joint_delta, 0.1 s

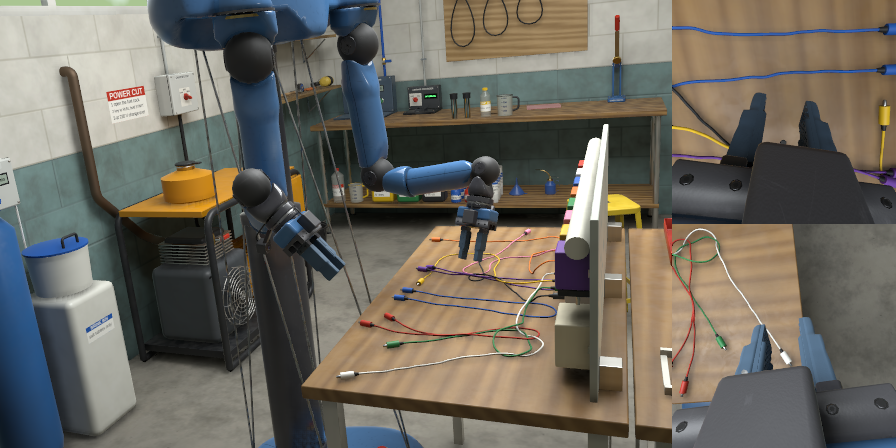R joints 52 -9 129 40 -99 -56, 392 -387 252, 65 20 -73, 30 -95 0, 28. L joints 4 -2 101 24 -103 -95, 417 152 105, -4 -40 -91, -100 9 0, 34. Torso joints 841. Base. Camera 1161 -1352 681, -59 76 -27, 80 59 -10

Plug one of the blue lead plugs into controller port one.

L442497508481452395500 B500500500
